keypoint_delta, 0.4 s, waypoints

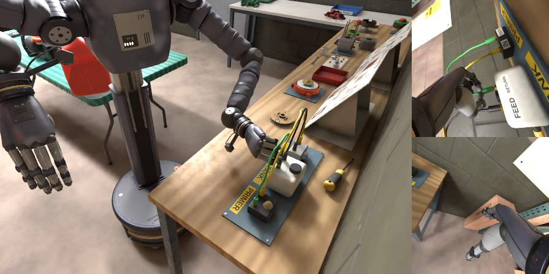R -295 354 351, 0 100 0, 56 0 -83, 96, tips 15 -12 123, 21 106 124, 4 106 125, -13 107 122, -28 104 102. L 228 504 520, 92 16 -37, 33 23 92, 0, tips 17 -37 107, 20 -52 108, 7 -45 62, -10 -43 56, -22 -42 51. Base. Camera 626, 0 63 77, 100 0 0

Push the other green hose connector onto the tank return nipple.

R501501499500499500500500500 L500526502501503503498501495t501488493i501512492m500500501r500501500l500500500 B500500500
